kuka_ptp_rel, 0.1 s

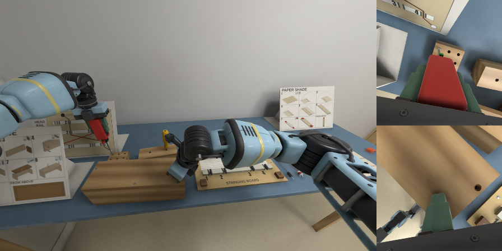R joints 99 24 -84 112 -109 76 32, 441 10 133, 22 32 -92, 83 -56 0, 0. L joints 119 27 -105 41 -76 92 20, 648 337 208, 0 1 -100, 12 -99 -1, 42. Torso joints 469. Base. Camera 157 -9 546, 82 -8 -57, -10 -99 0

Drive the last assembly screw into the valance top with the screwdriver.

L: PTP_REL {A1 0.39, A2 -0.33, A3 0.11, A4 -0.67, A5 0.04, A6 0.61, A7 -0.32}
L: GRIP(31.8)
